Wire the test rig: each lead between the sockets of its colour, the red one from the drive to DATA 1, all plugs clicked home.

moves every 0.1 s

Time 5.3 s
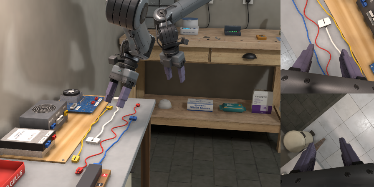C519 R536616631520594528581500442055e584519644 L476617553466588467431500572060e492527492

B540484575
B538485572
B536485568
B533486564
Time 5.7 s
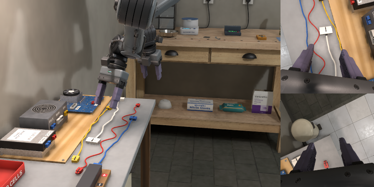C519 R511616637513594531592500461055e554519662 L469617548474588461417500555060e499527493

B531487560
B528488554
B525489548
B522490542
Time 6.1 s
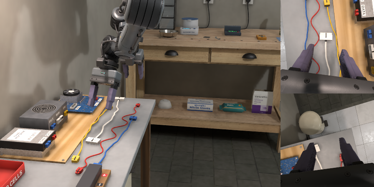C519 R492616639508594533597500476055e530519670 L465617544481588457409500541060e503527494

B519491537
B515493530
B512495523
B508496516
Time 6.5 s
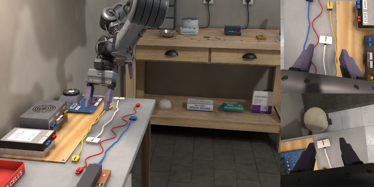C519 R482616638505594533599500485055e515519673 L463617541484588456406500533060e506527496

B505498509
hold
hold
hold
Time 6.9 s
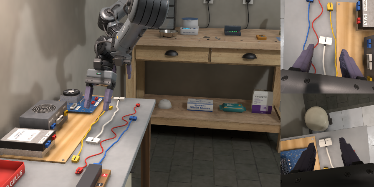C519 R481616638505594533599500486055e513519673 L463617541485588455405500532060e506527496

hold
hold
hold
R500504500e500504500 L500504500e500504500
R500512500e500512500 L500512500e500512500
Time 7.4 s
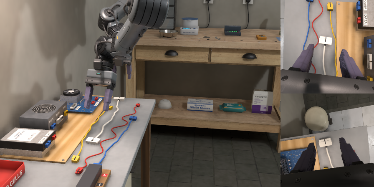C519 R481617638505594534599500486055e513520673 L463617541485588455405500532060e506527496

R500519500e500519500 L501519500e500519500
R500523500e500521500 L501523500e500522501
R500523500e500521500 L500523500e501521501
R500520500e500520500 L499519500e500520500
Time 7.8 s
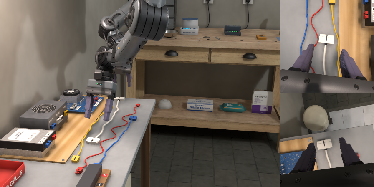C519 R481627638505594534599500486055e513529673 L463627541485588455405500532060e507536496

R500513500e500517501 L499512500e499516498
R500504500 L500505500
hold
hold
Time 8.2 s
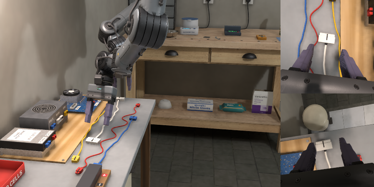C519 R481630638505594533599500486055e513533673 L463630541485588455405500532060e506540496

hold
hold
R499503500 L500501498
R497506500500499500500 L499503494500499500500
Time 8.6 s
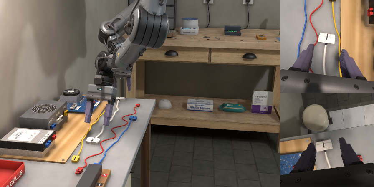C519 R480631638505594534599500486055e512533673 L463631541485588455405500532060e506540496

R494512501500498500500 L498508488500498500500
R492518502500498500500 L497512484500498500500
R493519504500498500500 L497514485500498500500
R496516504 L497514488
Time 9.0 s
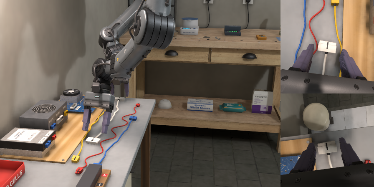C519 R478638640504594534599500489055e510532671 L462636534486588455404500529060e510541496

R498511503 L498510493
R500506502 L499506496
R502502500 L499505497
R504501500 L499505498
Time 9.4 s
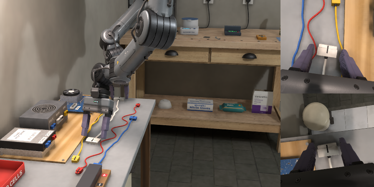C519 R478640640504594534599500489055e510532671 L461639532486588455404500529060e511541497

R504503500 L500504498
R501504500 L500504498
R500503500 L499503499
R500502500500500500460 L499502499500500500460
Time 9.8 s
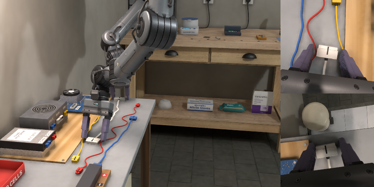C519 R478642640504594534599500489055e511533671 L461640532486588455404500529060e512542497

R500501500500500500460 L500501500500500500460
R500500500500500500460 L500500500500500500460
R500500500500500500460
R500500500500500500490
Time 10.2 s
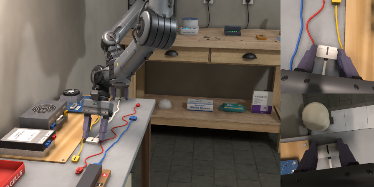C519 R478642640504594534599500489046e510533670 L461640532486588455404500529046e512542498

R500500500500500500490 L500500500500500500460
R500499500500500500490 L501500500500500500490
R500497500 L500497500500500500490
R500494500 L500493500500500500490
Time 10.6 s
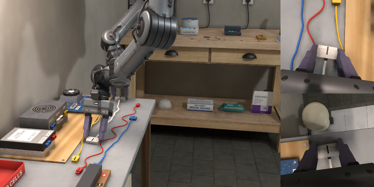C519 R479641640504594534599500489046e511533671 L461639532486588455404500529045e512542497

R500485499499500501500 L499485500500501500500
R501478497497500501500 L498478501500503500500
R503477493492501503500 L495477505500510500500
R505480488486502505500 L491482509500518500500
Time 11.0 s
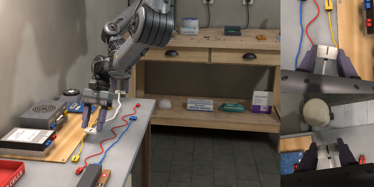C519 R479632638500597525599503488046e514531678 L459631533481588457408500540045e509539491

R509485483481502507500 L487489513500526500500
R510488479478502508500 L485495516500532499500
R511489478476502509500 L484498518500534499500
R510488478475503509500 L484499519501534500500
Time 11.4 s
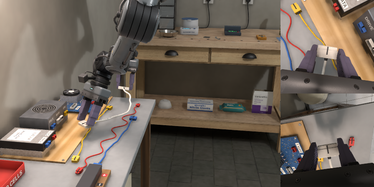C519 R484626629489599493598510483046e524526694 L452628540464588470437501578045e500534485

R509487478475503509500 L485499519501534500500
R509487478476503509500 L485499518500534500500e484489491
R509487479477503509500 L486500518500534500500
R508488482478502509500 L486500519501533500500
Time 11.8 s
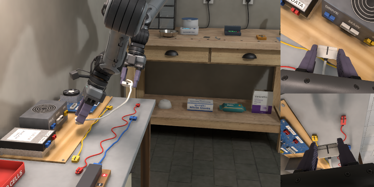C519 R488620620476589460596514474046e537521705 L446628549454588492485501599045e492529482

R506491487484501507500e515494508 L484501516500529500500
R503494492490501504500 L482504514500523500500
R501497496495501502500 L481506511500515499500
L482506506500507499500
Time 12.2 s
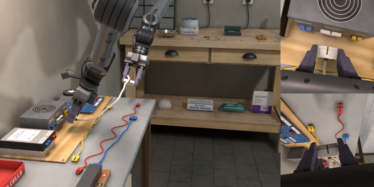C519 R489618617471581449594516471046e542520707 L438630554454589506515501599045e486526482

L488504503
L494502502501501500500
hold
hold
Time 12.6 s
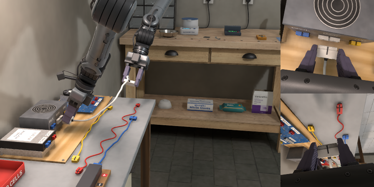C519 R489618617471581449594516471046e542520707 L436631555454589508516500599045e485527483

hold
L500500500
hold
L497500500
L495500500
L494499501
L495500501
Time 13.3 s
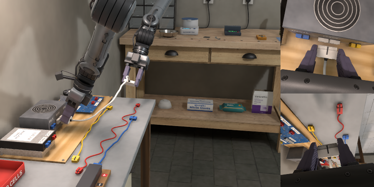C519 R489618617471581449594516471046e542520707 L434631555454589508516500599045e484527484

L494500501
L493499501500500501500
L492498501
L489498501500499501500
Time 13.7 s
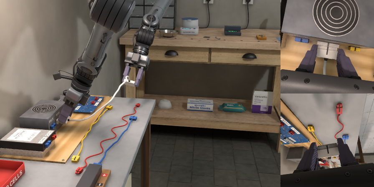C519 R490618617471581449594516471046e542520707 L432631555454588508517500599045e484527484

L482496502501499503500
L475494503501499504500
L470492504502498505500
L468491505502497506500
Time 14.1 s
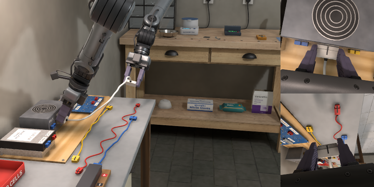C519 R491618616471581449594515471046e542520707 L430631555455589508516500599046e483527485

L467490505
L469491504
L480494503502499505500
L492497501501500503500
